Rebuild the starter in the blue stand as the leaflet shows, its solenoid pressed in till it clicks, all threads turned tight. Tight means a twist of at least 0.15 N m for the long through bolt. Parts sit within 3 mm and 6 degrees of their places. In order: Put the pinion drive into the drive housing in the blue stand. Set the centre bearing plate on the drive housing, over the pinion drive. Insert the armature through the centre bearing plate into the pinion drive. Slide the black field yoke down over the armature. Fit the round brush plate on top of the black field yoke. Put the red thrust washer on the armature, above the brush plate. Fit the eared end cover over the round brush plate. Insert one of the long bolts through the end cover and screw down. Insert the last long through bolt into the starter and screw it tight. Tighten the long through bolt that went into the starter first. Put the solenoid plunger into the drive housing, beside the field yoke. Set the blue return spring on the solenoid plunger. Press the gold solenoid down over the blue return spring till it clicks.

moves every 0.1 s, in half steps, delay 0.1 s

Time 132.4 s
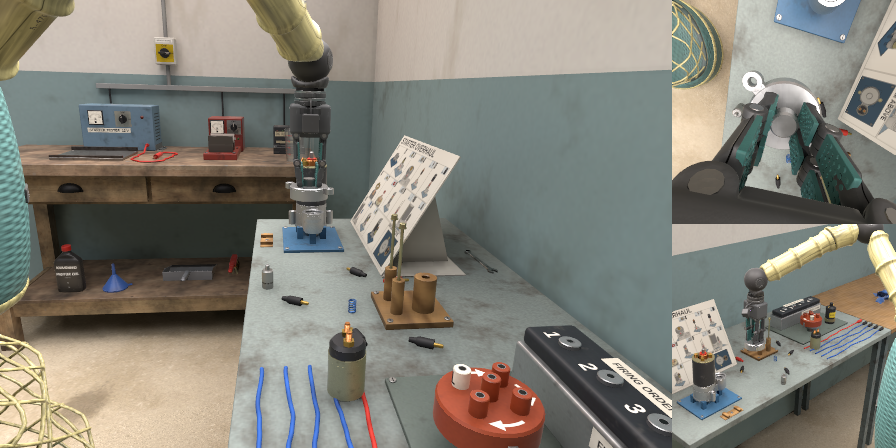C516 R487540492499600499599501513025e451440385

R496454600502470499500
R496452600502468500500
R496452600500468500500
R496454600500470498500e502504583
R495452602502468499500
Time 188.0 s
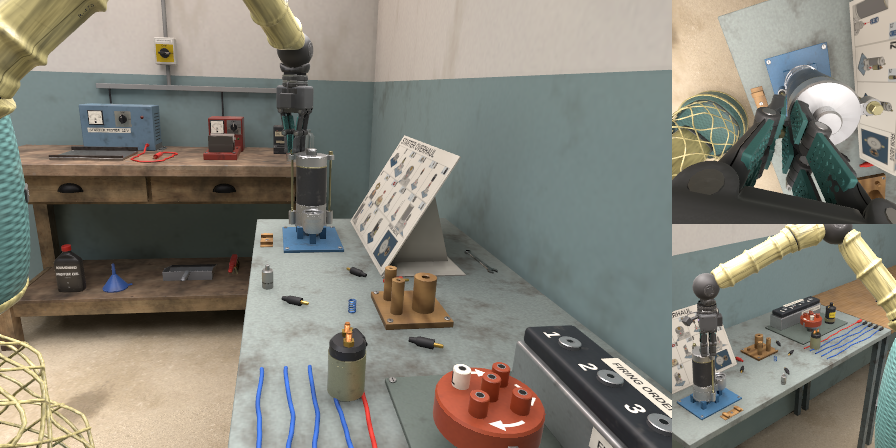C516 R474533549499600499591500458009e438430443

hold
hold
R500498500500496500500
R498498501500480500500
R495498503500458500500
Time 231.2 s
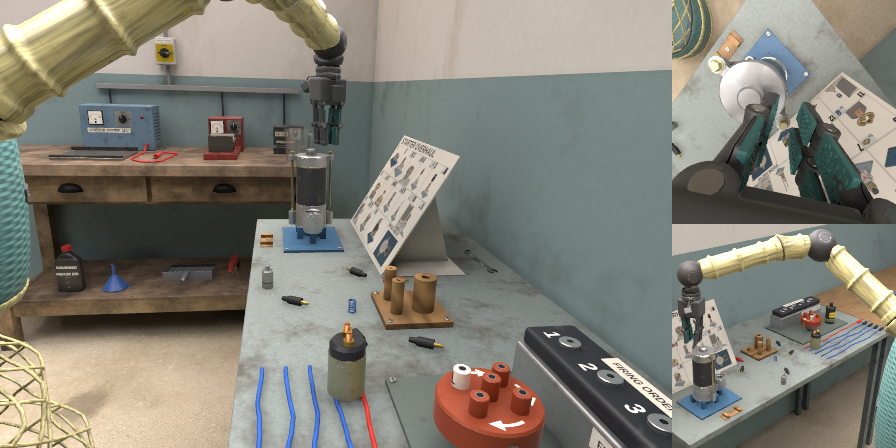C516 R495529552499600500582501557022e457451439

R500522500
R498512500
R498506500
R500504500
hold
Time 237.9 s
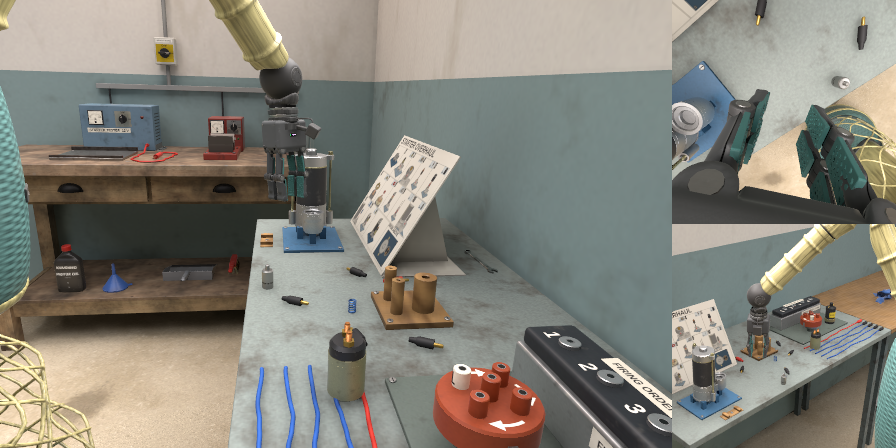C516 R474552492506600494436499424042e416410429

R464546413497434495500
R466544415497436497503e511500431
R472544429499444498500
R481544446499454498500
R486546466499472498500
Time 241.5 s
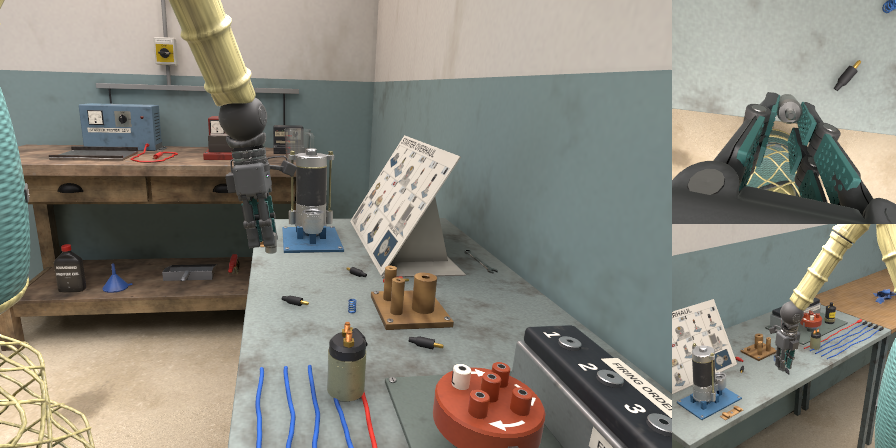C516 R465567470513599499500499400022e421411412

R519468548500450500500e535524449
R525472566500436500500e556540450
R533478583502426499500
R540484597502422500500
R540490603502422500500
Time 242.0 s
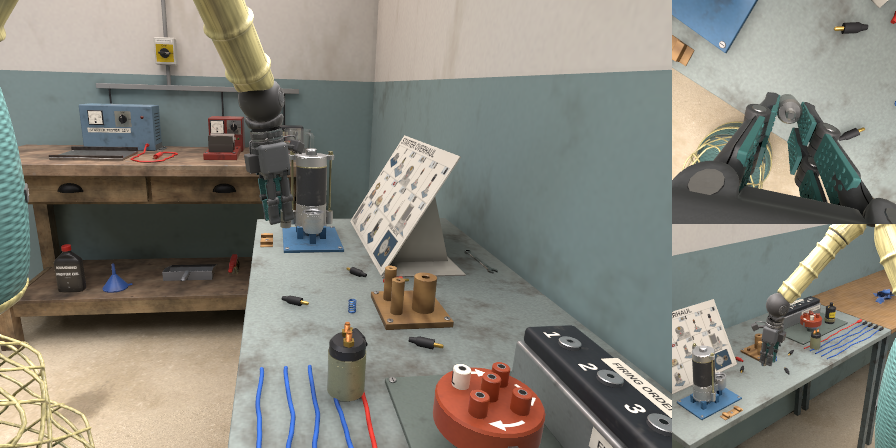C516 R473559490510599507558500418022e437423400

R540492605502420499500e580578510
R540492605502420499500e576580519
R540492603502422499500e569578530
R538494596502428499500e561574538
R528498577502442500500
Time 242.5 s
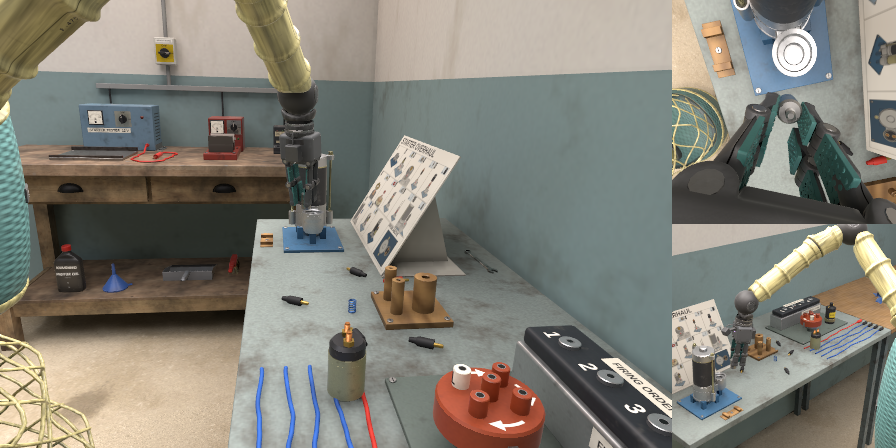C516 R483558515503599512596500471022e453439404

R519502556502456500500
R510510533502474499500
R504516517500488498500
R500510506
hold
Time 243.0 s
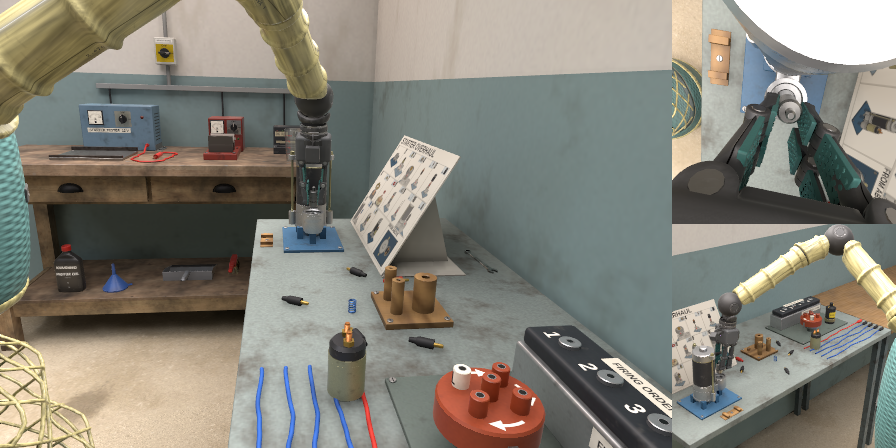C516 R487560526499599513600501500022e461450412

R498500500
R498500500
hold
hold
R498510501
R498522501
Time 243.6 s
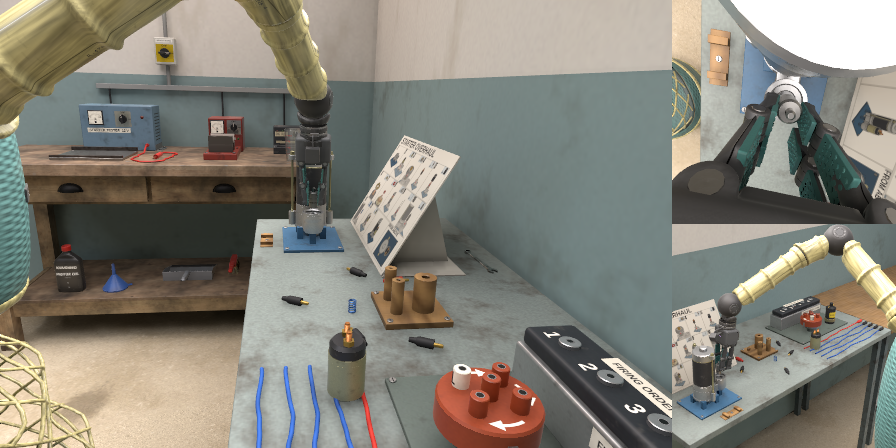C516 R487560526500599513600500500022e461450413

R500526502
R500520500
R498514500
R498510500e506510500
R500506502
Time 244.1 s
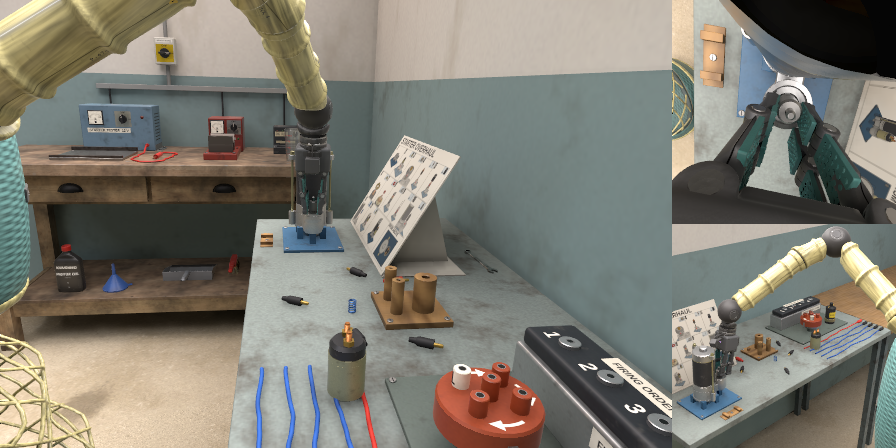C516 R487566526500599513600501500022e462452414

hold
hold
hold
hold
R500500500500500500517
hold
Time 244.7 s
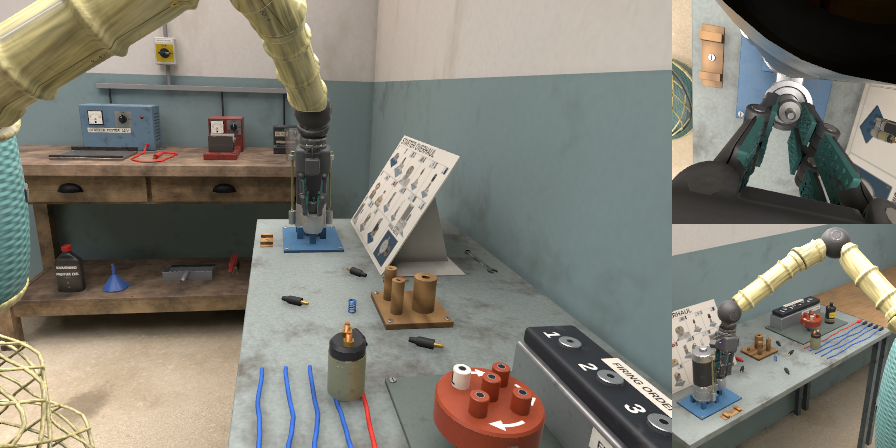C516 R487567526500599513600500500022e462453414

hold
hold
hold
hold
R498476500
R498452500
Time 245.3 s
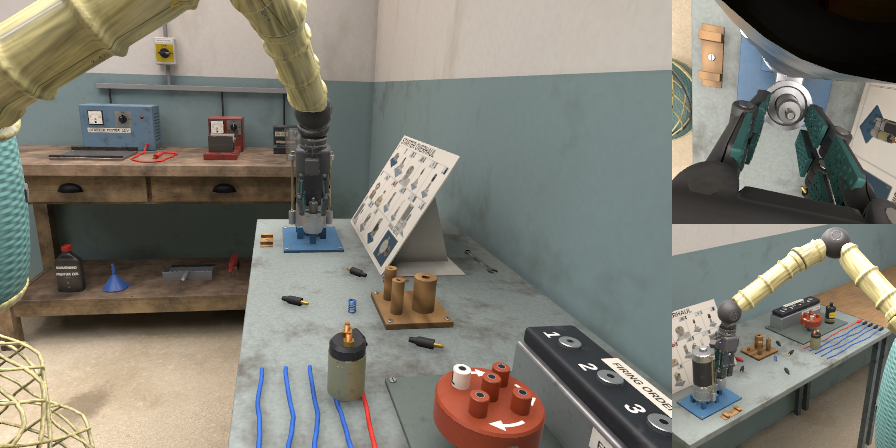C516 R487567526500599513600500500039e463453414

R499444498
R502456490
R506476475500506500500
R511494457500512500500e496494460
R515508432500516500500e498498442
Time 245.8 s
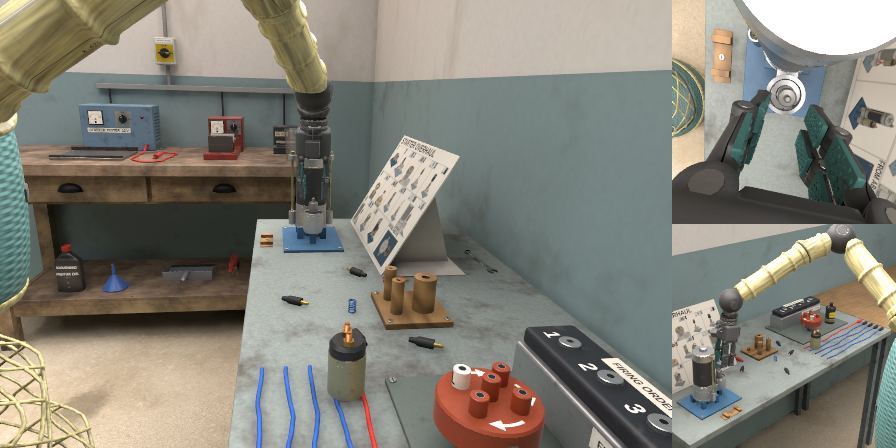C516 R488556523500599514600500498039e459448409

R520516412500520500500e495498429
R523518401500524500500e491496421
R522520396500526502500e487498420
R524520397500526500500e485498422
R524520395498524500500e485502422
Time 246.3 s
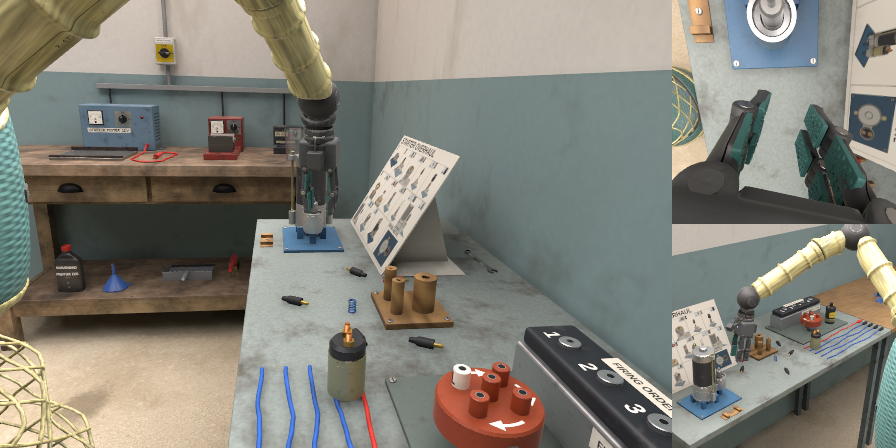C516 R493560500502599514598501478039e457447390

R524520395498524500500e484504424
R524522395498526500500e482506425
R524520397498526500500e479506427
R521520398500524502500e479510427
R522520396500524500500e477512428
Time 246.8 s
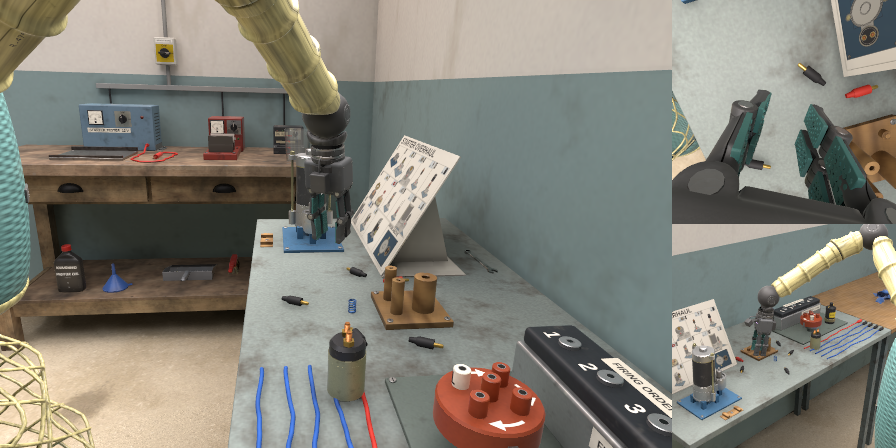C516 R500566471506599513590500456039e453449368

R524522397498524500500e476514430
R522522404498524500500e478514439
R520526414498522500500e482514450
R514536436498516500500e491516469
R511546457498510500500e503518486
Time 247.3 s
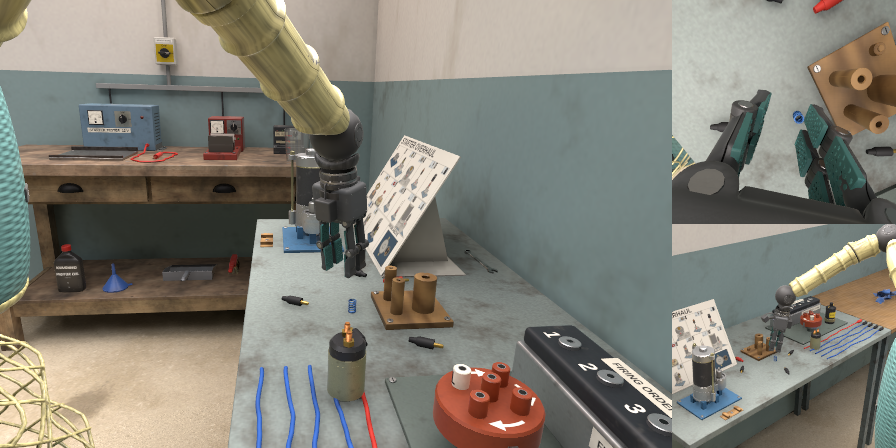C516 R505572445508599511578501437039e446453349

R507544479498506500500e510514502
R502536492e512510509
R498520500
hold
hold
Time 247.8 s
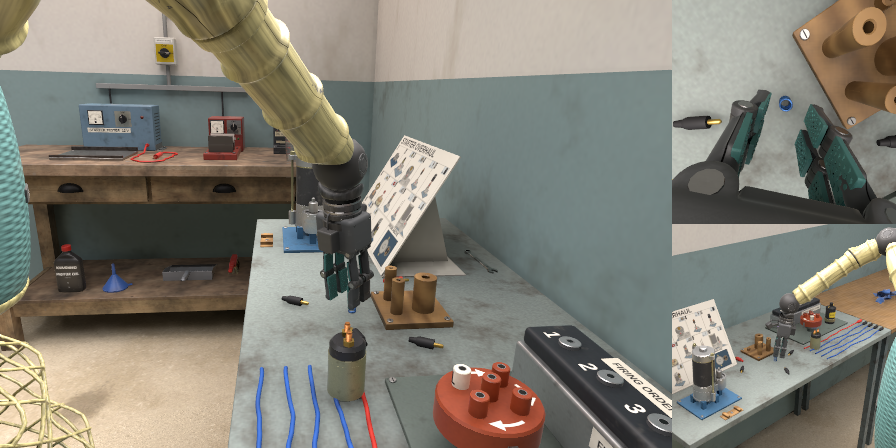C516 R507582438509599510575500433039e448457348

hold
hold
hold
R498516501
R498532501
R498532500
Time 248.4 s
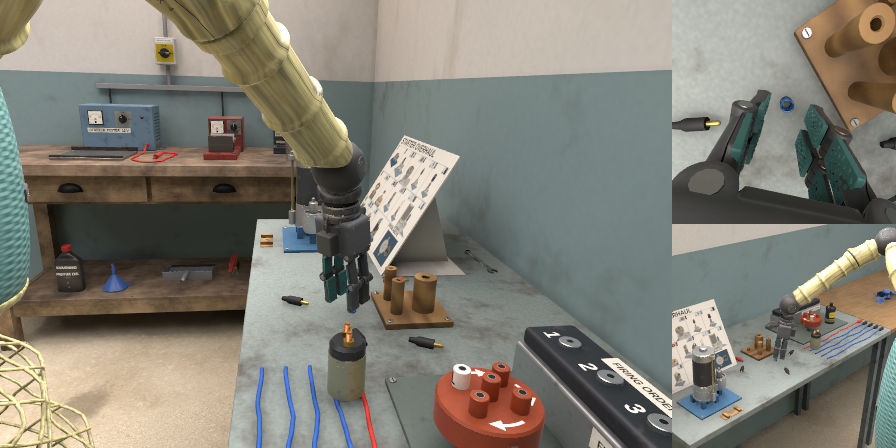C516 R507585438509599510575500433039e449457349

R500520500
R498510500
hold
hold
R500498502500500500461
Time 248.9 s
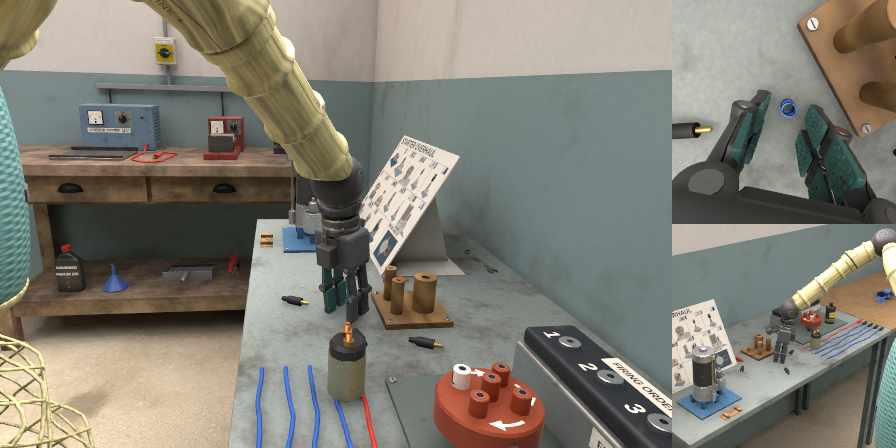C516 R507589438509599510575500433039e451458351

hold
hold
hold
hold
hold
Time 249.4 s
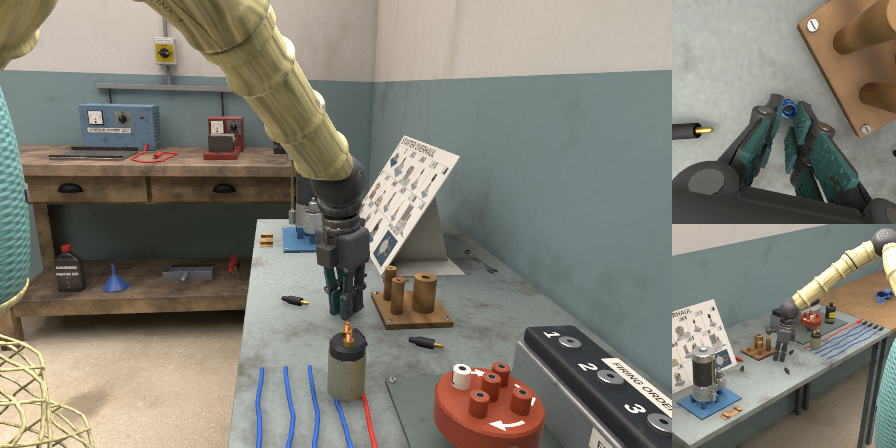C516 R507589438509599510575500433014e451458351

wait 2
R498476501e492498490
R499452506e485490486
R493442519498496500500e486482497
R491446537498490500500e495480513
R486456563500484502500
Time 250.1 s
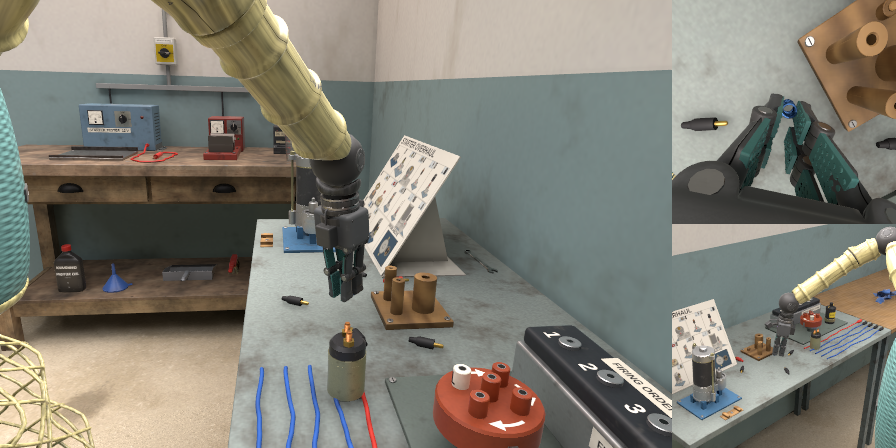C516 R506579441509599510576500435014e448456349

R481464582500480502500
R479470594500478500500e518482560
R477468601502476499500e520488561
R476468603502476500500e519488565
R477466601502476500500e518488568
